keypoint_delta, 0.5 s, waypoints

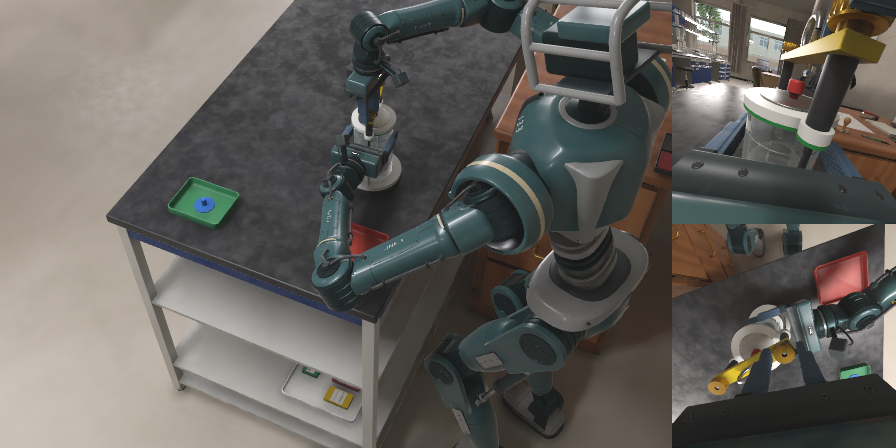R 42 1160 1316, 1 100 0, -49 0 -87, 34. L 55 1267 1373, 41 -1 91, 91 0 -41, 89. Base. Camera 1415, -2 76 65, 100 3 0

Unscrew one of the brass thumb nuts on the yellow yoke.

R500500499528500447474500555 L500499500492502503508502496 B500500500
